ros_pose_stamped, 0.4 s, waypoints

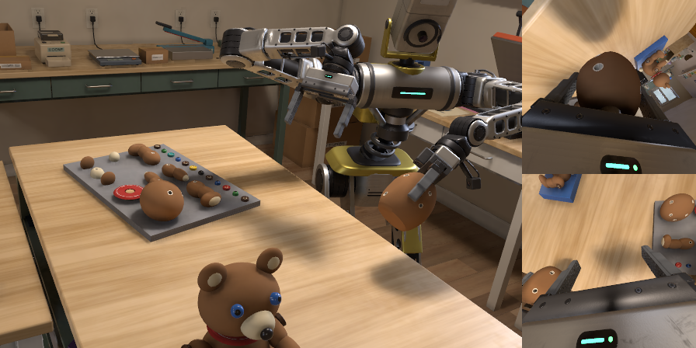R 393 -354 266, 45 -41 -79, -67 -74 0, 110. L 528 -170 151, 36 -70 -62, 75 -17 63, 98. Base. Camera 1461 -670 625, -90 18 -40, 16 98 8
right_pose: {position: {x: 0.3928, y: -0.3539, z: 0.2662}, orientation: {x: 0.883, y: -0.340, z: 0.302, w: 0.117}}
right_gripper: {position: 0.1100}
left_pose: {position: {x: 0.5285, y: -0.1696, z: 0.1514}, orientation: {x: 0.764, y: 0.474, z: -0.034, w: 0.437}}
left_gripper: {position: 0.0980}
base: {forward: 0.0000, left: 0.0000, turn_left: 0.000}

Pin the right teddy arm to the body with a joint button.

right_pose: {position: {x: 0.3917, y: -0.3539, z: 0.2667}, orientation: {x: 0.883, y: -0.340, z: 0.302, w: 0.118}}
left_pose: {position: {x: 0.5278, y: -0.1692, z: 0.1527}, orientation: {x: 0.763, y: 0.474, z: -0.033, w: 0.438}}
left_gripper: {position: 0.0880}
base: {forward: 0.0001, left: 0.0000, turn_left: -0.232}
